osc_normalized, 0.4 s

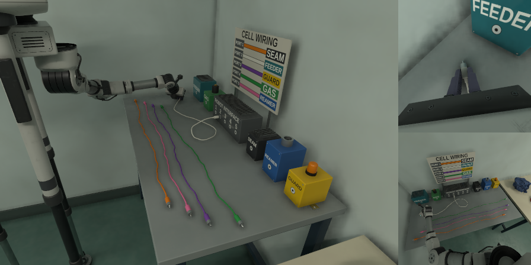R 896 365 17, 56 44 -70, 62 -78 0, 14. Base. Camera 190 -971 583, 48 74 -48, 85 -53 3

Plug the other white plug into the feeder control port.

[-0.001, 0.002, 0.097, -0.001, 0.000, -0.013, 1.00, 0.000, 0.000, 0.000]
